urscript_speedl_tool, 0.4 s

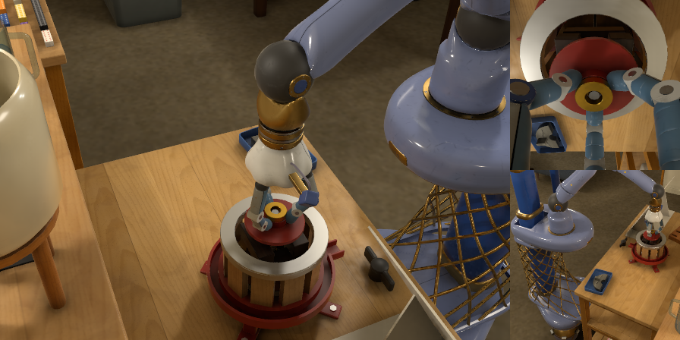R 48 650 613, 0 100 0, -99 0 11, 28, tips 0 -22 146, 18 11 146, -20 11 145. Base. Camera 843, 2 68 74, 100 -3 0

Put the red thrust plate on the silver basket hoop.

speedl(in_tool([0.000, -0.001, 0.025, 0.00, 0.00, 0.00]), a=5)
rq_move(231)
set_thumb([0.000, 0.000, 0.000])
set_index([0.001, -0.004, 0.000])
set_middle([0.000, 0.000, 0.000])
set_base([0.000, 0.000, 0.000])
